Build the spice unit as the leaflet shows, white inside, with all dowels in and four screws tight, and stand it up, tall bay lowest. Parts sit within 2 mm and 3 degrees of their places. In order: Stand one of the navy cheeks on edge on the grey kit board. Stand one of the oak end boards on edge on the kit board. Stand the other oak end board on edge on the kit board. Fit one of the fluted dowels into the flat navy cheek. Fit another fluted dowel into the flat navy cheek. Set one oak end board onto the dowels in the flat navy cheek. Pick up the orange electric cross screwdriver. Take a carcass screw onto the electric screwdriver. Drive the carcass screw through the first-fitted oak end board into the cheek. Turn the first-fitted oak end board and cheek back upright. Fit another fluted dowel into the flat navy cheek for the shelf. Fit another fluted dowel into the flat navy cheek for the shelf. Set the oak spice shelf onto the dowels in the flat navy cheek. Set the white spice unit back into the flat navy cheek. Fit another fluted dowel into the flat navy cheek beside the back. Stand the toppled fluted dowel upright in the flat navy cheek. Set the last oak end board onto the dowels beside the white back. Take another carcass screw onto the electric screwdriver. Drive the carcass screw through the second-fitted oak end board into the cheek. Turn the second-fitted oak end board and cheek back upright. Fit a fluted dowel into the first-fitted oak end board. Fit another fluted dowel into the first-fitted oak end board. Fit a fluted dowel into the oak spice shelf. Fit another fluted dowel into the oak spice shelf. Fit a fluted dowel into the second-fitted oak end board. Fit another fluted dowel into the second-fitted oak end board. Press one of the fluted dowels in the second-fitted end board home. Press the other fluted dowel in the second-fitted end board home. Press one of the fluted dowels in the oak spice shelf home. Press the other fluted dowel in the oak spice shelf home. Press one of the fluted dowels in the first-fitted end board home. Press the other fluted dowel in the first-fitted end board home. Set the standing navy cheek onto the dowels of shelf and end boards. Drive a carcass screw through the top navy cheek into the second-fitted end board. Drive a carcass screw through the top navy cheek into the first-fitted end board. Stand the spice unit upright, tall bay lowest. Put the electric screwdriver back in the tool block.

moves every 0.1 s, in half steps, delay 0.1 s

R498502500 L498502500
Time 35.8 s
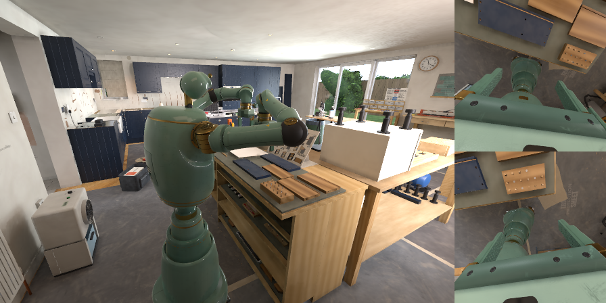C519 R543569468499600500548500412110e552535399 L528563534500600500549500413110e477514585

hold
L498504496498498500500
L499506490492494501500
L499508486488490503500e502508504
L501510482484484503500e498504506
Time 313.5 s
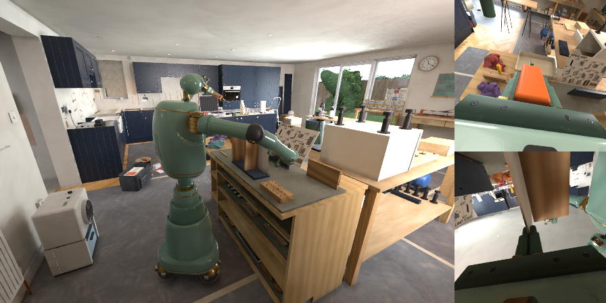C519 R564588543461495592408500461002e532552466 L481519714579549537541503409042e393550689

hold
R498504502500500498521
hold
R498504500
hold
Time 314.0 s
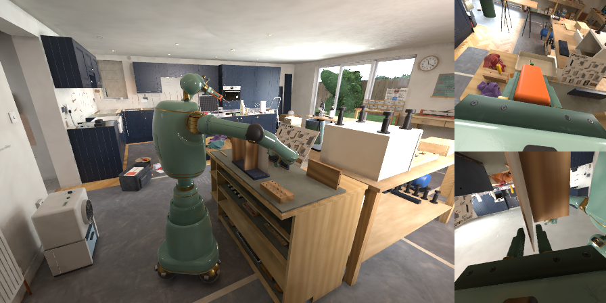C519 R564588544461496592408501461023e532551466 L481519714579549537541502409042e393550689

R503504490
R508504478
R517502459
R528500438502502502500
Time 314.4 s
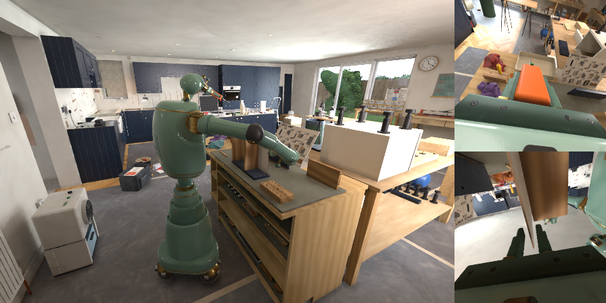C519 R565589541461496592408501461023e531552466 L481519714579549537541502409042e393550689

R539484433508506507500
R546456445515514509500
R553426462525522514500
R558400476535528521500
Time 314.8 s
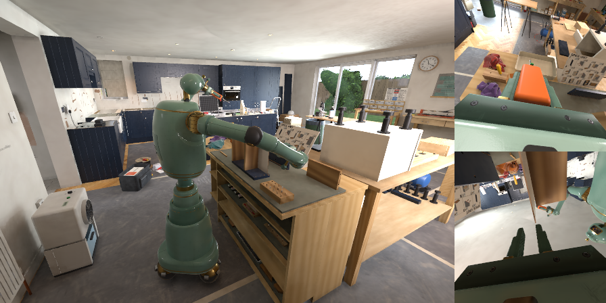C519 R575581528469486594405499469023e530554464 L481519714579549537541503409042e393550689

R561388484538530525495
R563380482540532525500
R563380482540534525500
R564382480540534525500
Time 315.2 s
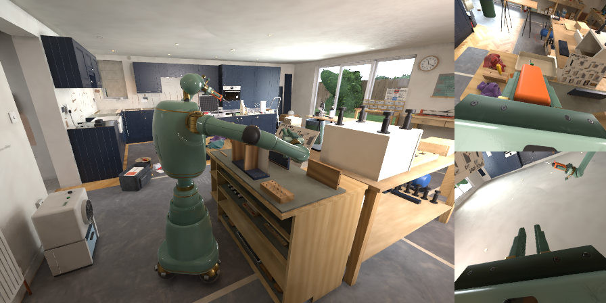C519 R588556524496457590401488489018e527552459 L481519714579549537541503409042e393550689

R564388478540534525500e487478481
R564388474540536525500e489476483
R565406461544538527500
R565434438550542532500
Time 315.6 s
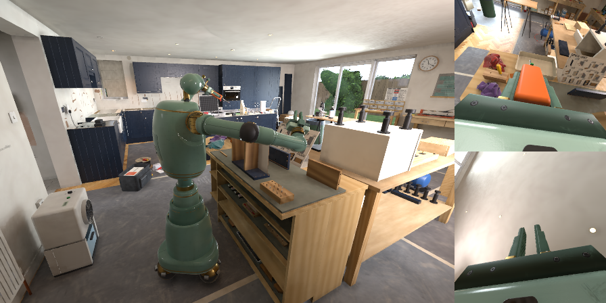C519 R601534520523437574404473506018e524547454 L481519714579549537541503409042e393550689

R564470412556548536500
R562500388561552538500
R561524374565554543500e494510494
R559536370567556545500e502504502
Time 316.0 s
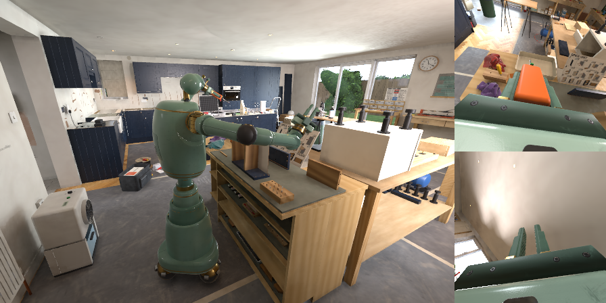C519 R616526498563426523422441521018e521549451 L481519714579549537541502409042e393550689

R548552389563550547500e506504506
R538578418560538552500e507506509
R525604454558522558500e506504506
R513628489556508562500e504504504
